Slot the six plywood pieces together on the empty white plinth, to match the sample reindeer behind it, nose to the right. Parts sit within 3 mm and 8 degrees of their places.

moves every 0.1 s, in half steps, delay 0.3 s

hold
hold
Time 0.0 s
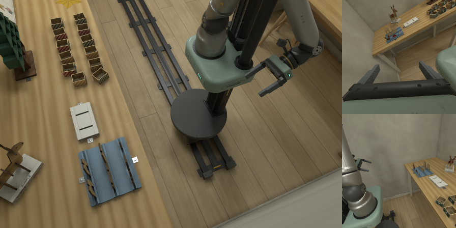C561 R581691383423553465482534592110e568598436

Re492502491
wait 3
B500502500
B500511500
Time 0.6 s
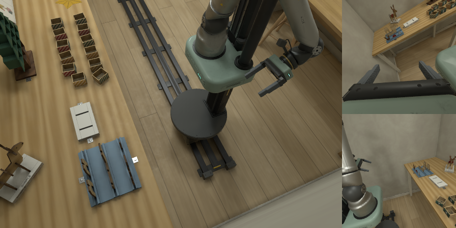C561 R581691383423553465482534592110e567599435

B500524500
B500537500
B500548500
B500555500
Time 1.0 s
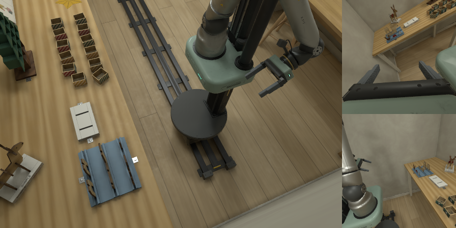C561 R582690381423553465482534592110e569599430

B500559500
B499559500
B499555500
B500548500
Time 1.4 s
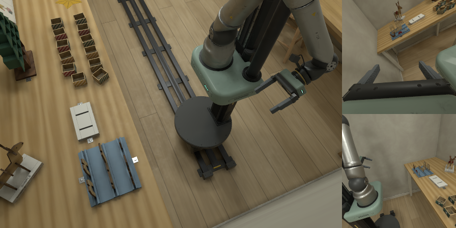C561 R589691363423553465481534592110e575599414

B500539500
B500527500
B500514500
hold
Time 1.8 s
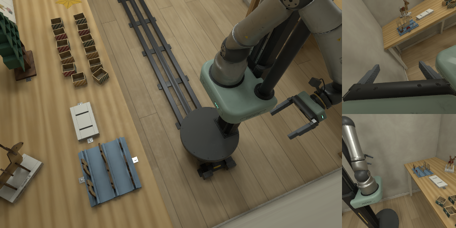C561 R599691340423553465482534592110e585599392

hold
hold
hold
hold
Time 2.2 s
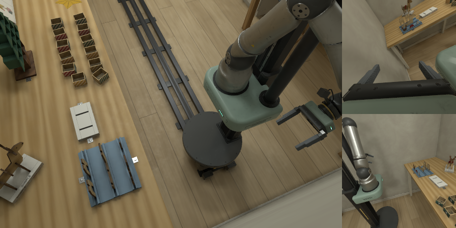C561 R602691333423553465482534592110e588599385

R490502503500502497460
R476504504501506493460
R455504508500514487460
R439508510501520483460
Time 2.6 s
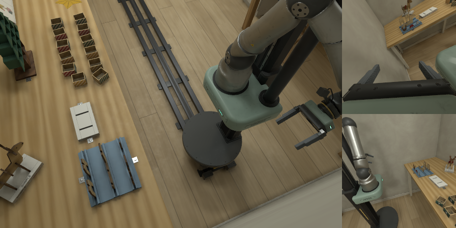C561 R602691334423553465482534592105e588599385

R423510513499522479475
R415512514499524476500
R411512516497526475500
R412512515497526475500
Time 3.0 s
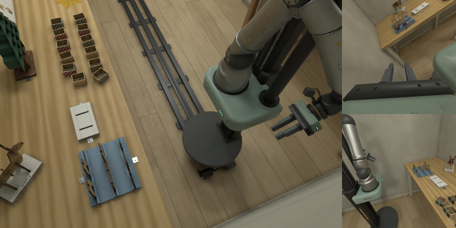C561 R591692335426562474496535594024e583596391

R412510515498524473500
R413510513495524473500
R413510513494524475500
R413510513495524473500
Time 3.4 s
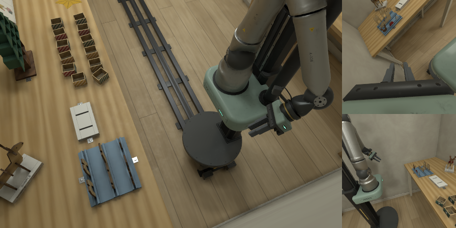C561 R571695338435575487522535591024e578592406

R414510511494522475500
R414510511493522477500
R413510510491522475500
R413510510491522475500
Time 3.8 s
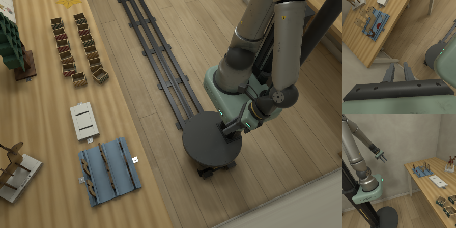C561 R549698341452588495547531583024e576592417

R413508510491520475500
R414508509491520475500
R414510509489520476500
R414510509487518477500
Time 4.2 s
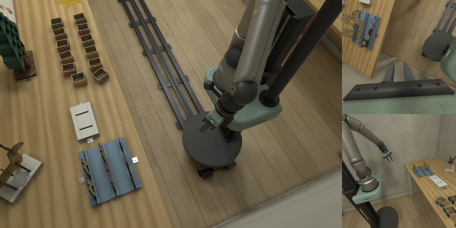C561 R531700343468595496564525573024e574592416

R414508509487518477500
R413506507487518477500
R411506506486518479500
R413508507485518478500
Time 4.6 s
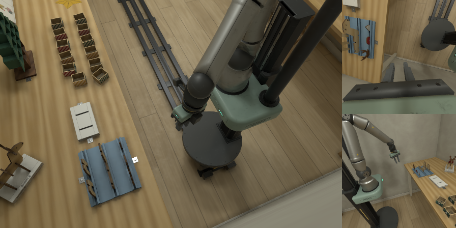C561 R512702345485599491578517560024e568592410

R413508507483516479500
R414506506482516481500
R422506505484514482500
R432506505487512484500
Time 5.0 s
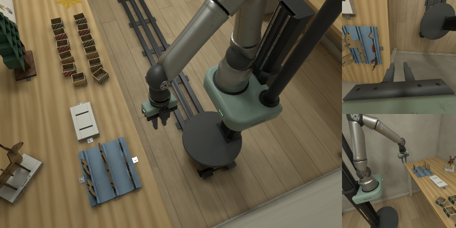C561 R492703346501598481588508547024e556595401

R452504503490508490500
R472502500494504495500
R488500498
R497500500
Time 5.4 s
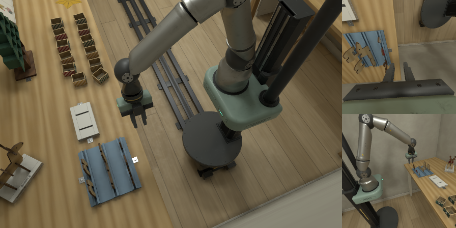C561 R476705347511595470593501538024e541600396

hold
hold
R492502494e497504488
R483504486
R466508476
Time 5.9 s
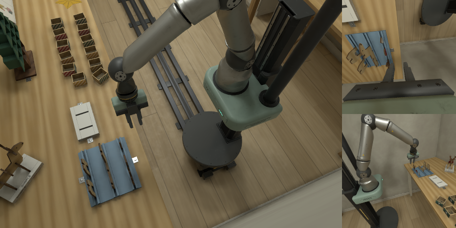C561 R473705347512594468593500537024e537602395

R449510465498500499500
R436516455
R430518450
R427520450499498502500
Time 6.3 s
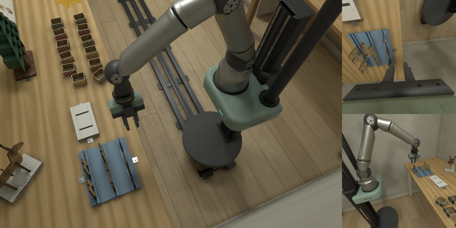C561 R469706344512594468593500537024e534604392

R426522449
R427524450
R432524451
R441526458497500500500
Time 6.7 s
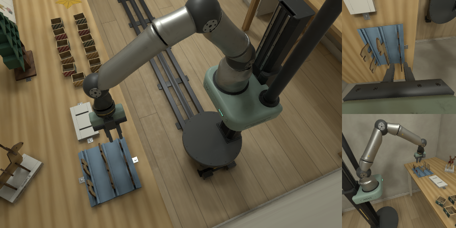C561 R452710332513594468593500538024e518618382

R450526466e461562475
R461524475
R476522481
R487514490
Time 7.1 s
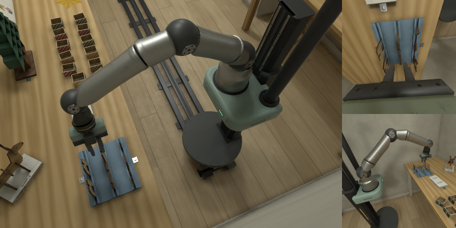C561 R439715323514594467592500538024e509629378

R494508495
hold
hold
hold
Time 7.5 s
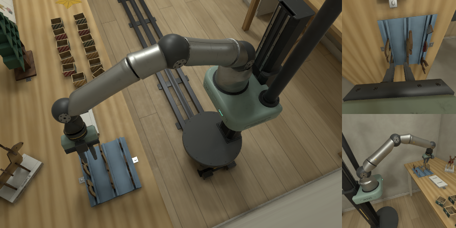C561 R433719319513593467592500538024e504638374

R500500500
hold
R492504497
R484508495
R475518493500498500500
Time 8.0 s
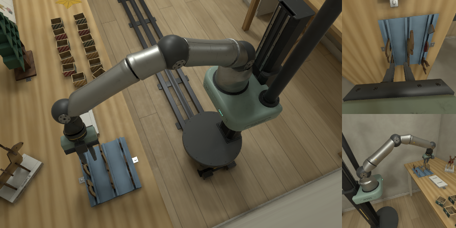C561 R433720318513593467593500538024e504638374

R469528491
R472542490
R479550494
R488546496
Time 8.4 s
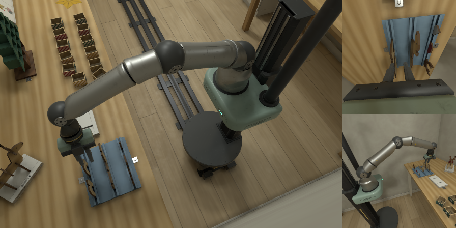C561 R429723317513593467592500539024e501643373

R496538499
R500524500
R500512500
R501504498
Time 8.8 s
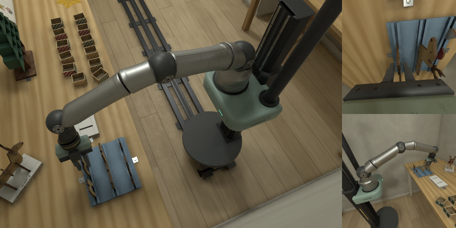C561 R425733316514593467592500539024e496655372

hold
hold
R500500500500500500476
hold
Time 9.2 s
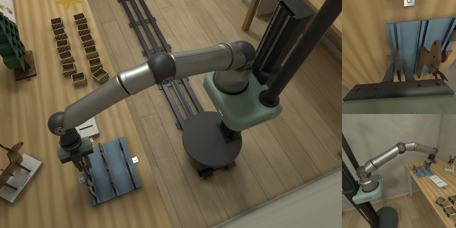C561 R425735316513593467592500539024e496655372

hold
hold
hold
hold
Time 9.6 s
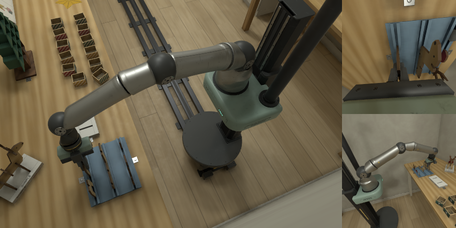C561 R425735316513593467592501539006e496655372

R500494500
R500488500
R499478502500502500500
R499470502500506500500
R498464506500514500500
R494464511500522500500
R491468521499530502500
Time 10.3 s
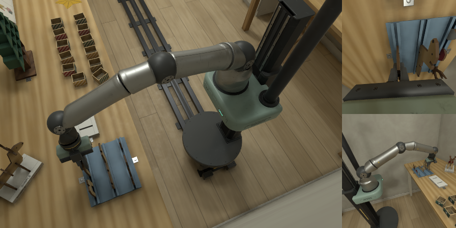C561 R425733316513593467592501538006e496654372

R489470530499536502500
R487472538500538503500
R484478549500538503500e525454507
R482482558500538503500
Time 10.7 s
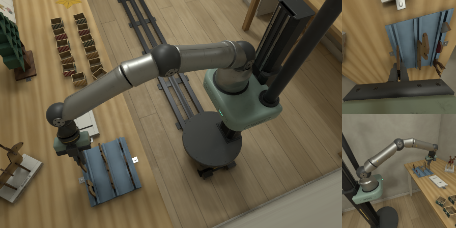C561 R423724319505593464598502519006e501643375

R480484564500538503500
R478486569502536501500
R477488574502536501500
R479494575502538504500
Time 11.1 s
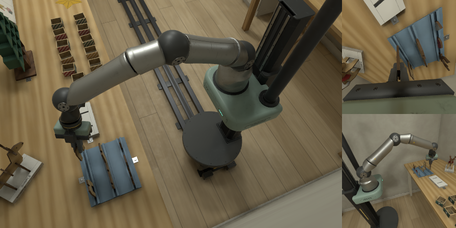C561 R420719331493593464599504489006e506633378

R479496575502538504500
R479498575502538501500
R478502577502538501500
R479506572503538502500
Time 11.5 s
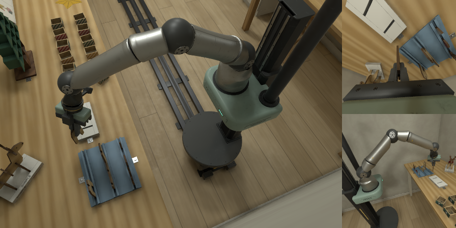C561 R415717347481593469592506461006e508627382

R482510568503536502500e504500495
R484514562502536501500e502504491
R485516554502538501500
R486520547503538502500
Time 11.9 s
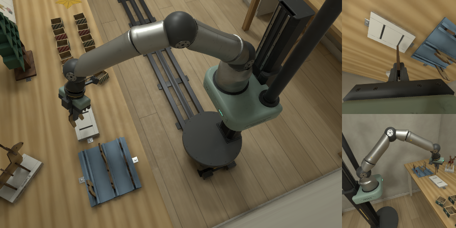C561 R410718364472593477577507436006e509626383

R489522540503536502500
R493522528502532501500
R496518518502526501500
R497514510502518501500
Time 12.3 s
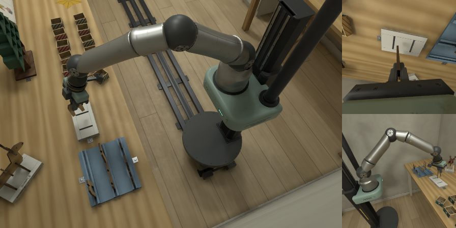C561 R407721374466593486558509419006e508628381

R499508504502510501500
R502504501
R500502500500502500500
hold
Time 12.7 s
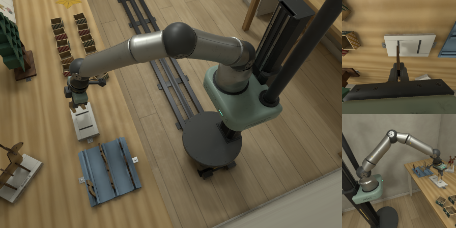C561 R406726379463593494540510409006e508631377

R500500500
R502502501
R502512501
R500522503500500497500
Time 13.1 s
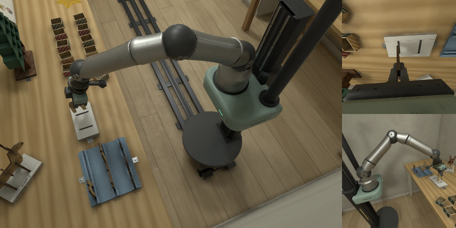C561 R406726379463593495538511408006e508631376

R499526502
R499524502
R500516500
R500510500
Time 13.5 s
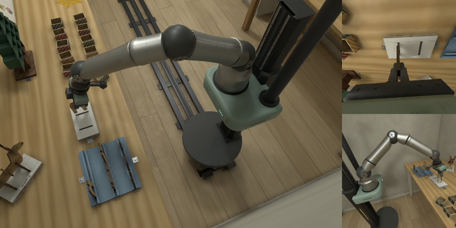C561 R406729379463593495538510408006e507632377

R501506498
R501504496
R502504494
R503504492
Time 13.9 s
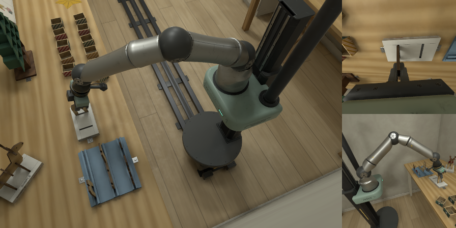C561 R406732379464593495538510408006e506633377

R503504492
R501504496497498498500
R500504500492498497500
R499506502488500496500
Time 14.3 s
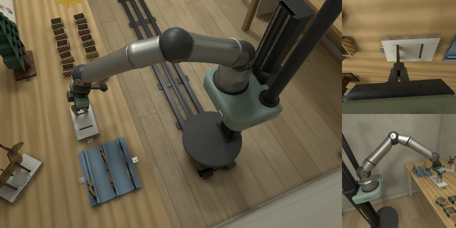C561 R406732379463593495538511408006e506634376

R498508503488500496500
R498508503491500495500
R499510504492500497500
R499510502
